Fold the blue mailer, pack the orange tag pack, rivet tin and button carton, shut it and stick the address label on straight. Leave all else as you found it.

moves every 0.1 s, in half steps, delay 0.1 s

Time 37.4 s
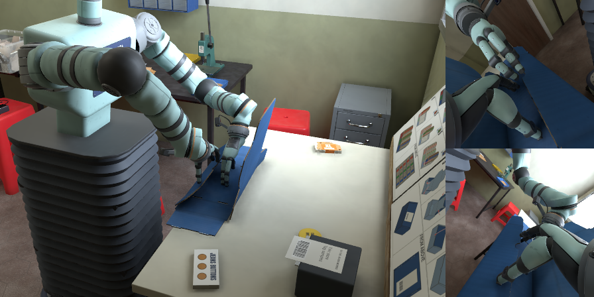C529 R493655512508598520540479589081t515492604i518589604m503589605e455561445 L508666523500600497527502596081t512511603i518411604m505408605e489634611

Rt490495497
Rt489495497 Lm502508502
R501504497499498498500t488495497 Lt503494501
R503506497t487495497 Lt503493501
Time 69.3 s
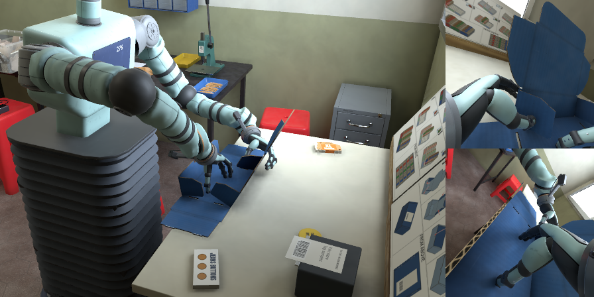C529 R501666512515599494554497584081t515489602i516582606m503590605e458573446 L530660529469537412406500533049t513491603i518430606m503429605e469644626

Rt496506500 L501500497t500491501i500508500m500508500
L499500496t500494501i500511500m500512500
Rt495506500 L497500497t500501501i500512500m500512500
Ri504494501 L499500496t500501500i500510500m500509500
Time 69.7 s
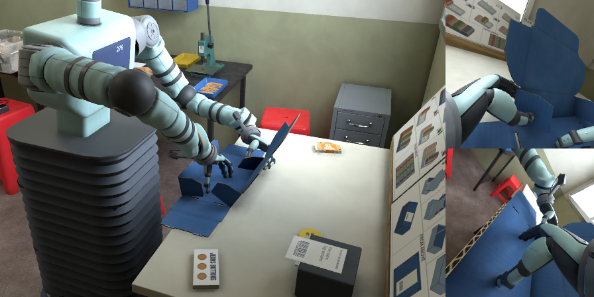C529 R501666511515599494554497584081t515490602i517583606m503590605e458573446 L529660529470538412406500533034t513486605i518440606m503441605e468645626

Rt494506501 L499500496t500493499i500502499m500498499
L497502497
L496502495t501490499i500503499m500500499
Ri504493502 Lt500494500i500505499
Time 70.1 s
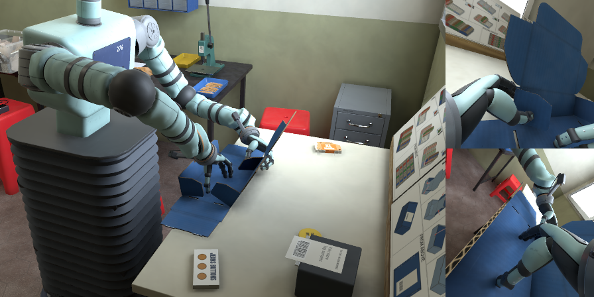C529 R501666512515599494554497584081t515489602i517582606m503590605e458573446 L528660528470537412406500533026t513481604i518443605m503441604e468645625

Rt493507501 L499500496m500503500
L497500497t500495499i500506498m500502500
Ri505493501 L497500497t501494499i500506499m500502500
Rt493506500 L497500497t501493499i500506499m500503500
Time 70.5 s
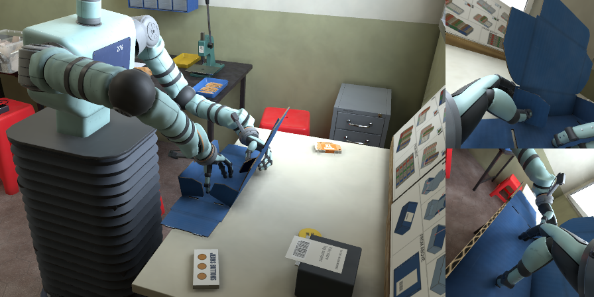C529 R501666511515599494554497584081t515489602i517582606m503590605e458573446 L528660527470537412406500533019t513477604i518448604m503444604e468645625

Rt492506500i505494501 Lt501493499i500506499m500503500
Lt501492498i499507498m500503499
Lt501492498i499507498m500504499
Lt500492498i500507498
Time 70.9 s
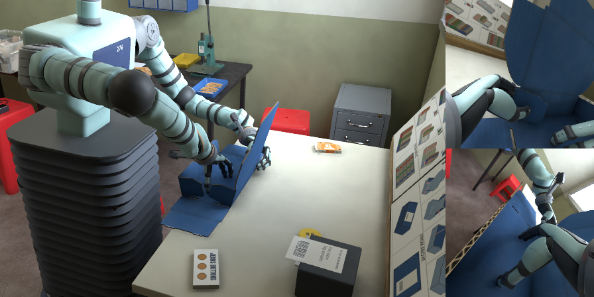C529 R501666511515599494554497584081t514490602i518583606m503590605e458573446 L528660527470537412406500533008t514471603i517452603m503449603e468645625

Lt500492498i500507498m500503500
Lt500492498i500507498m500503500
Rt492506500 Li499507498
Lt500495499m500502500
